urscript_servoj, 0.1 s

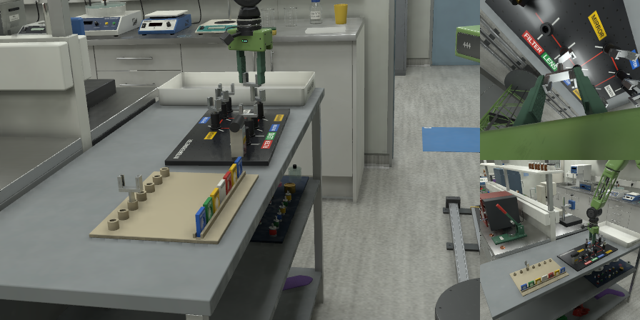R joints 13 45 116 1 19 -56, 757 -158 165, 0 0 -100, 67 -74 0, 47. Torso joints 849. Base. Camera 1199 1561 546, -21 -92 -32, -97 24 -6
servoj([0.2247, 0.7828, 2.0243, 0.0125, 0.3334, -0.9725])
rq_move(140)
set_torso([0.849])
set_base([0.000, 0.000, 0.0000])

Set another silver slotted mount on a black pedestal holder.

servoj([0.2705, 0.7874, 2.0204, -0.0133, 0.3338, -0.8364])
rq_move(163)
